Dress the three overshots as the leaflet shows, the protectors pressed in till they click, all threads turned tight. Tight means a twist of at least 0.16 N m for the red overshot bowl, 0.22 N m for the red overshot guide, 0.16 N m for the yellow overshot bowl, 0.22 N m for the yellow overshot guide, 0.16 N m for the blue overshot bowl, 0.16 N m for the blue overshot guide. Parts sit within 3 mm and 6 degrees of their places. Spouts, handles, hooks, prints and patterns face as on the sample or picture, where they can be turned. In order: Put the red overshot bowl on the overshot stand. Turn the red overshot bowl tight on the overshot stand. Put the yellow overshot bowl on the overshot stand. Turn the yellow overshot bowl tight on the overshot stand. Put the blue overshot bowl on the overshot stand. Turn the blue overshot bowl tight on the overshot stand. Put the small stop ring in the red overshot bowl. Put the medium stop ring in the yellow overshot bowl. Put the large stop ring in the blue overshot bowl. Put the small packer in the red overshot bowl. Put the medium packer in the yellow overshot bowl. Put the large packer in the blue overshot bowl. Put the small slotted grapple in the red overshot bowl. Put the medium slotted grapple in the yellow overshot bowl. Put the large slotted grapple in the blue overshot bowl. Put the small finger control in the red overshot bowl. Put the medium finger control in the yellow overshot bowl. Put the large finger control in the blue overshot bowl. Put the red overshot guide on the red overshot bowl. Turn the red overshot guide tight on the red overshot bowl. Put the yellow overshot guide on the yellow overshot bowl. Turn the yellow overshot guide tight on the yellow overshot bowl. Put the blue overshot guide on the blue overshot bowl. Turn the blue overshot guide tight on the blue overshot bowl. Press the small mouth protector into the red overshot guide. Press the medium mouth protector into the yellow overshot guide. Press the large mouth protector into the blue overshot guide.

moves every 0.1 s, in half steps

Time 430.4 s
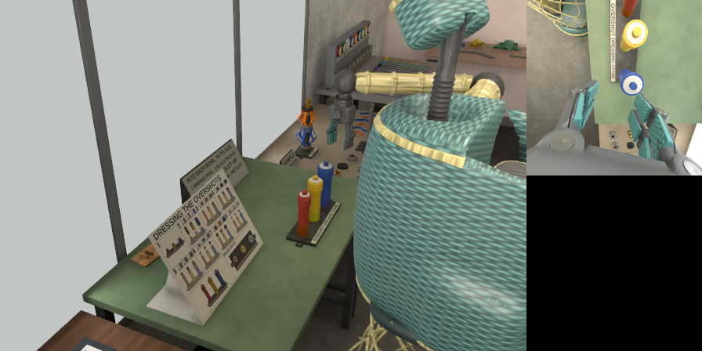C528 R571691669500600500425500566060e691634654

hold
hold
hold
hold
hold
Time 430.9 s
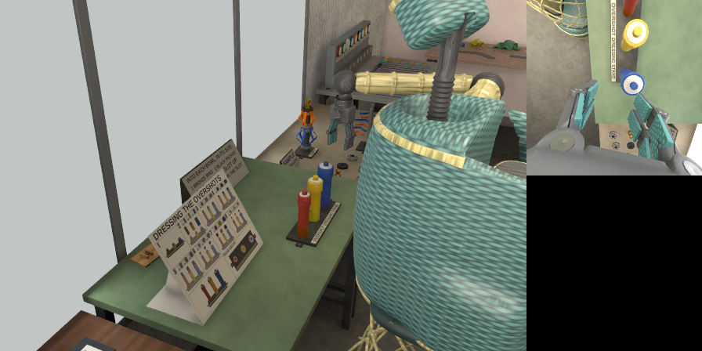C528 R571691669500600500425500566060e691634654

hold
hold
hold
hold
hold
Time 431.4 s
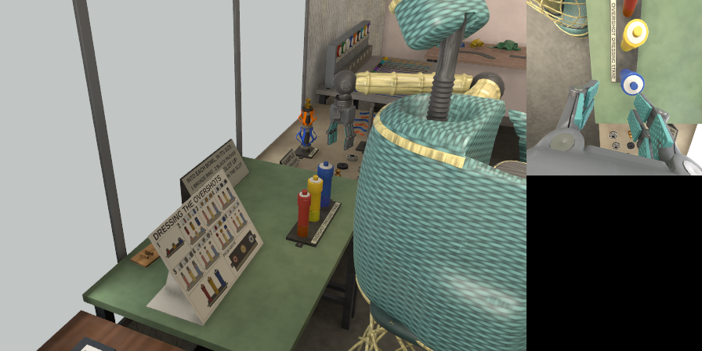C528 R571691669500600500425500566060e691634654

done
